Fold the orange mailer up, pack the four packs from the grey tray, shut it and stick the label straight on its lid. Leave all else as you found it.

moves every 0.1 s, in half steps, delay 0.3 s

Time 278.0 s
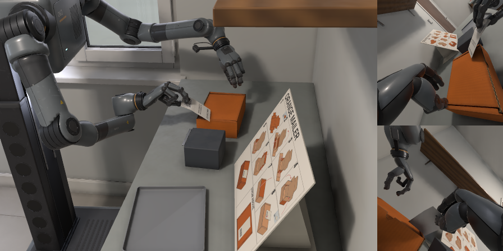C530 R488660574588541478541409495000t518541621i524555623m506555623r486543556e403646504 L533663612528594481471527592030t517476623i526430625m506430625r487460566e434632678

R571488565500520500500t501504499
R575498566500518500500
R564502552500514500500
R546504533500510500500
R523504514500506500500i500497500
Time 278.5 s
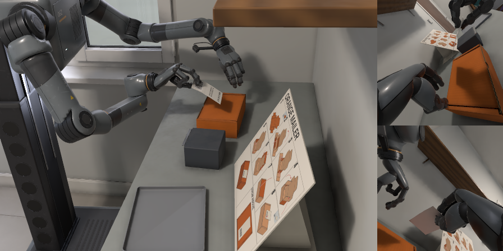C530 R502649584585541467540409490000t518541621i524555623m506555623r486543556e414647524 L533663612528594481471527592030t517476623i526430625m506430625r487460566e434632678

hold
R500500500t500504499i500496499
Rm500498500
R503504500500498500500
R514530494496492502500t501505498m500497499
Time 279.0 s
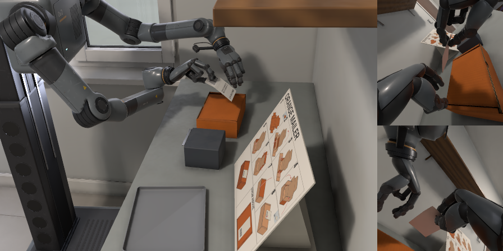C530 R510650590583541461539409488000t518541622i524555624m506555623r486543556e418646533 L533663612528594481471527592030t517476623i526430625m506430625r487460566e434632678

R524556489490488502500i500496499
R520562491493490502500t501506498m500497499
R507552498
R496532502502500510500
R492516503505500518500 L497500492500500503500
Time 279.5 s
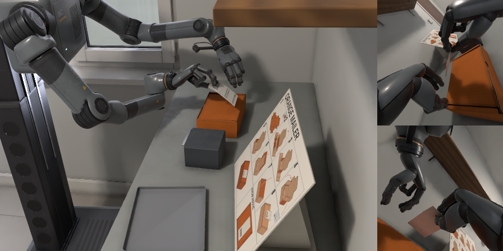C530 R514658589584540464540409494000t518541622i524555624m506554623r486543556e419645532 L533663612528594481471527592030t517476623i526430625m506430625r487460566e434632678

R493512502506500522500e491504492 L487500444509504511500
R494514500505500524500 L480502396516508521500
R497514497506500522500 L481504386520508525500
R497514497506500520500 L485510406520508525500
R497510500505500518500 L491518439518508522500
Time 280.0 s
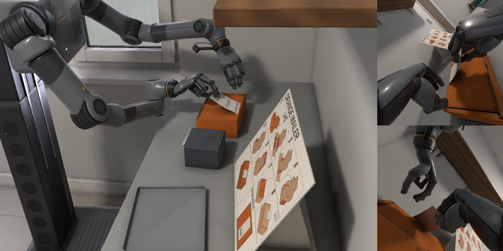C530 R512666590579552466552415492000t518541622i524554624m506554624r486543556e417647532 L531663604522596484472522593030t517476623i526430625m506430625r487460566e439630672

R497508506503500517500 L495526468515506519500
R499506504 L498538487507504513500
L498544496
L500530500
hold
